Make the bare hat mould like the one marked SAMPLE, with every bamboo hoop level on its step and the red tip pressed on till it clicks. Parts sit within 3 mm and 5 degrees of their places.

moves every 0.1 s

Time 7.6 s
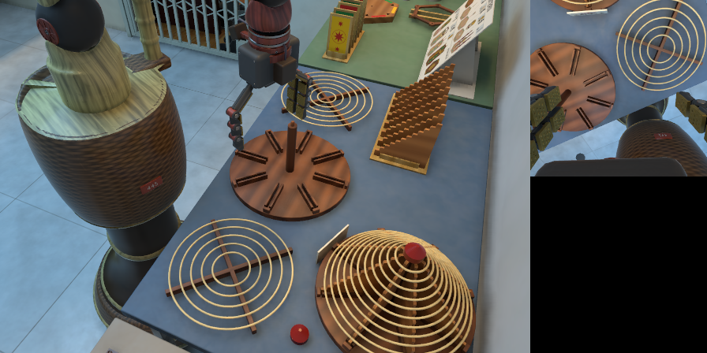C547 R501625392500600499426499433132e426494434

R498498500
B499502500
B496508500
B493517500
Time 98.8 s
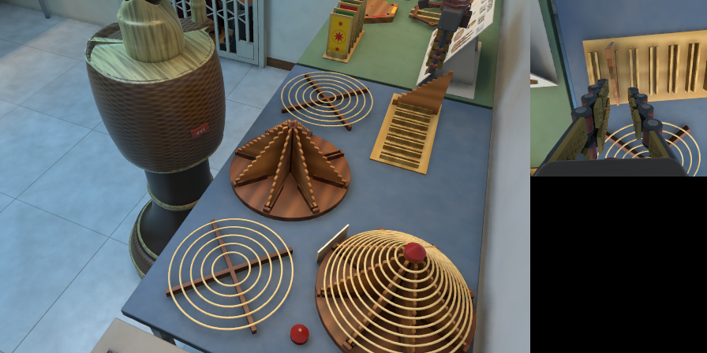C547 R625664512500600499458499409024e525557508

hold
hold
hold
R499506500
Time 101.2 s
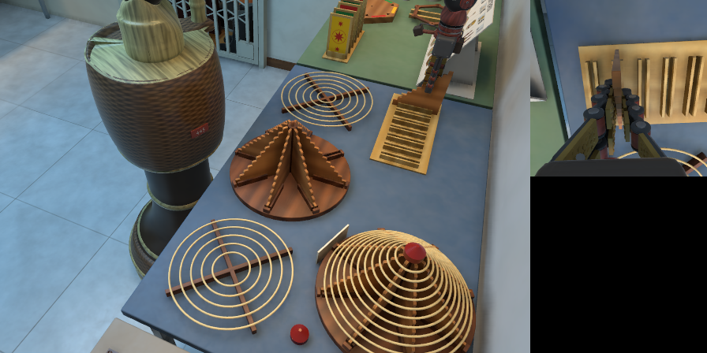C547 R627683512500600499459499409006e529571508

hold
R498498500
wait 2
R498488500
R498477500
R497467499500501500500
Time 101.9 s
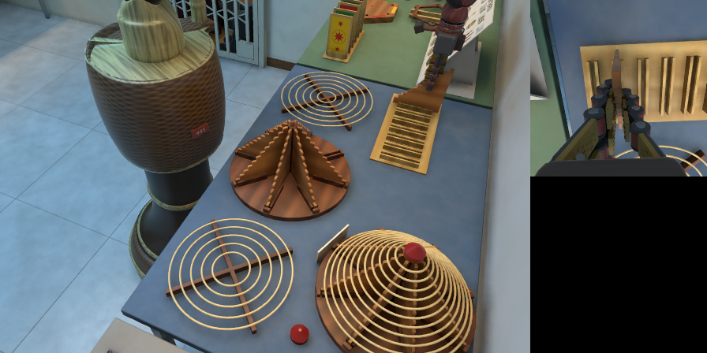C547 R627680512501600499459499409005e528568508

R493464498500503500500
R488460494500509500500
R482457489500515500500
R472465481500523501500
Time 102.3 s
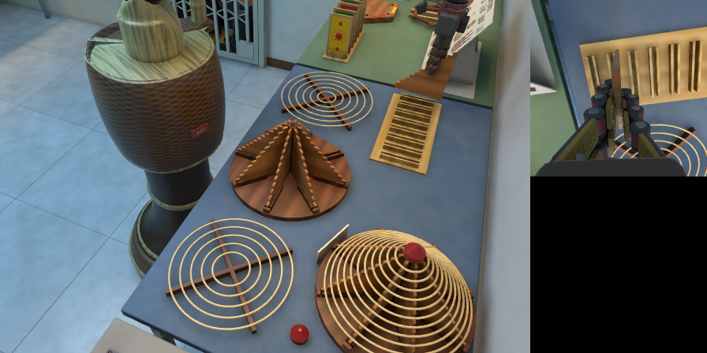C547 R623664510501600499449500414005e523554507

R464476475500530501500
R458488470500535501500
R456494469500538501500
R453498469500539501500
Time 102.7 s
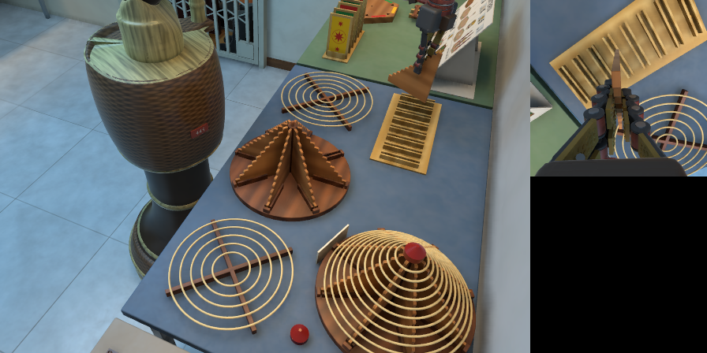C547 R607658498501600499415500448005e513538501

R454499469500539501500
R454498469500539501500
R454498469500539501500
R454497468500539501500
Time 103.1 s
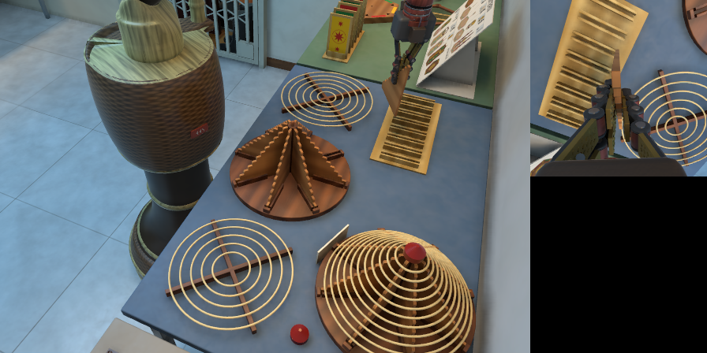C547 R588659485501600500400501501005e502527494

R454498468499539501500
R454498469499539501500
R455498469499539501500
R454498468500539501500
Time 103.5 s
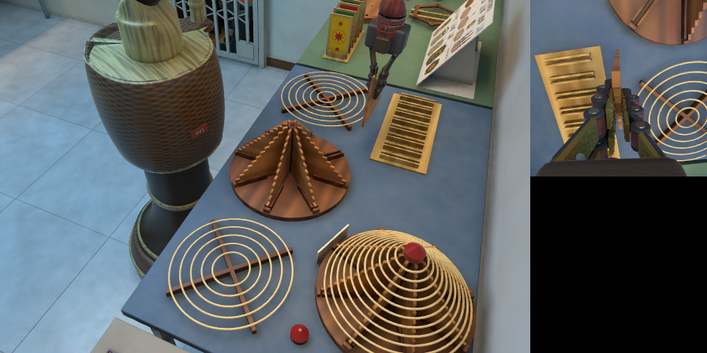C547 R570658472500600499416500555005e492519488

R455499469500538501500
R459500472499535501500
R465502476499529501500
R470510481499521500500
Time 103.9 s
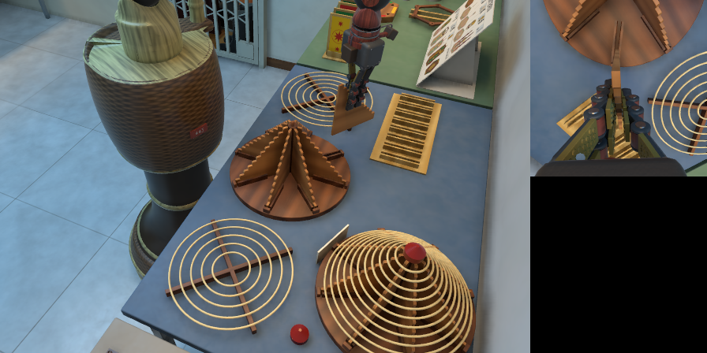C547 R553659460499600500453500588005e483515483

R472519485499513500500
R468522486499506501500
R465520486
R468514488
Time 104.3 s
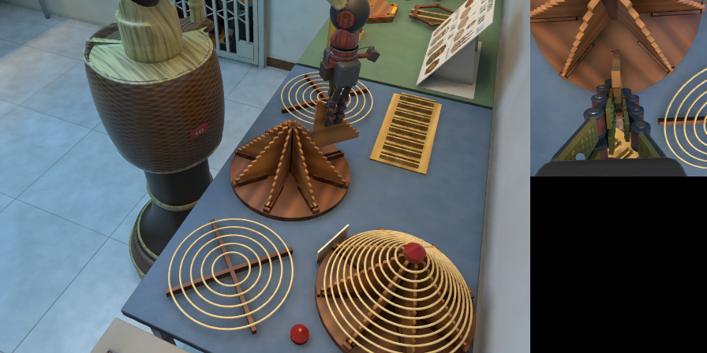C547 R540668454499600499464500593005e481516479

R475509491
R486504495
R494501499500500500500
hold
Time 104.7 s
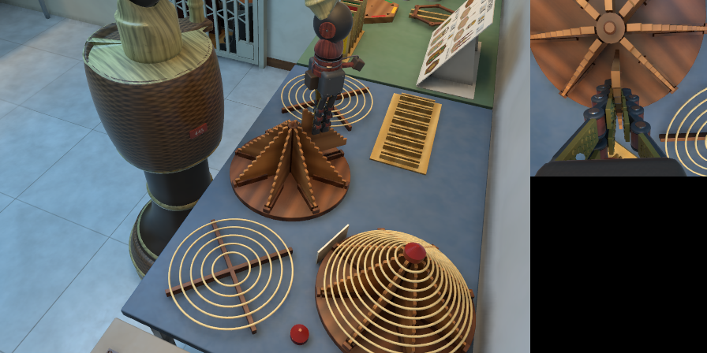C547 R534671451499600499464500593005e479516477

hold
R494502497
R490506494
R490509494
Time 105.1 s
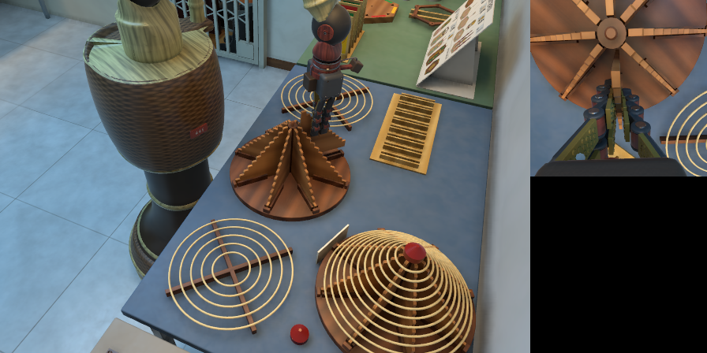C547 R532673450499600499464500593005e479516476

R494510496
R496511498
R498511500500500500500
R499510500
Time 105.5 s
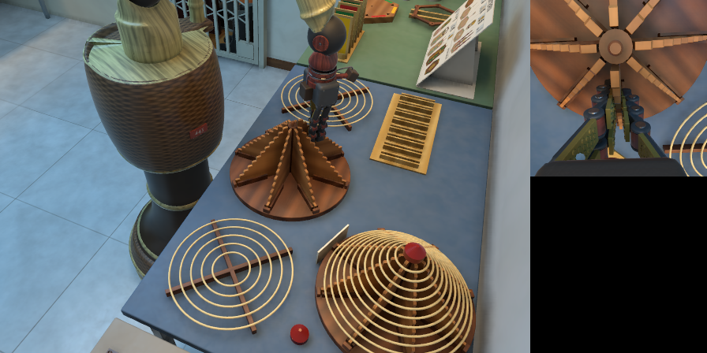C547 R531678449499600499464500593005e481519474

R498509500
R498505500
hold
hold
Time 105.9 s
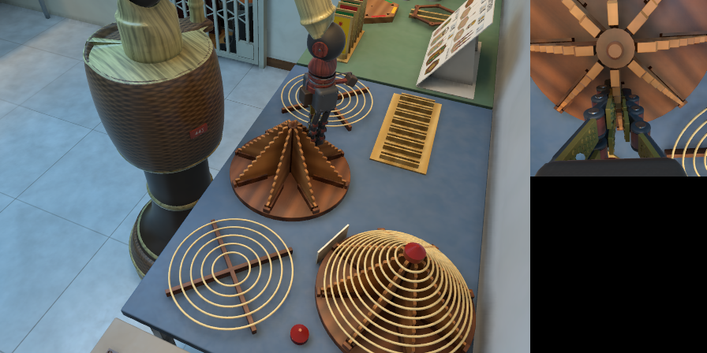C547 R531680449499600500464500593005e483521473

hold
R499499500500500500518
hold
hold
hold
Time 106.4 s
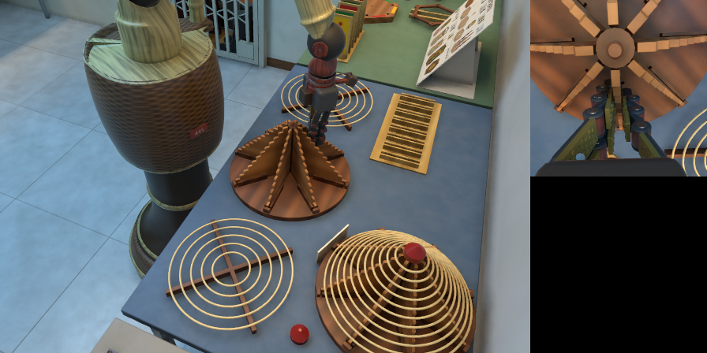C547 R531681449499600499464500593009e483521473

hold
hold
hold
hold
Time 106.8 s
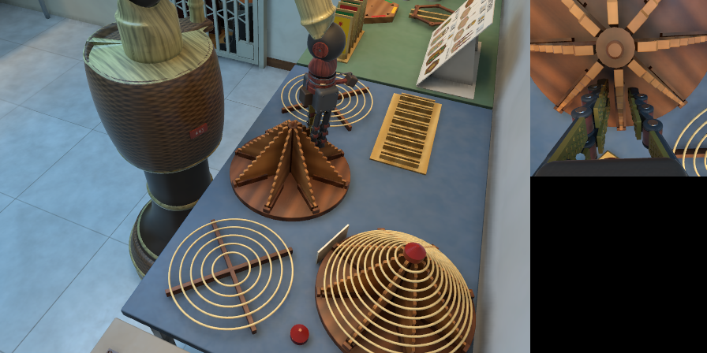C547 R531681449499600499464500593024e483521473

hold
hold
hold
R499487500500500500489
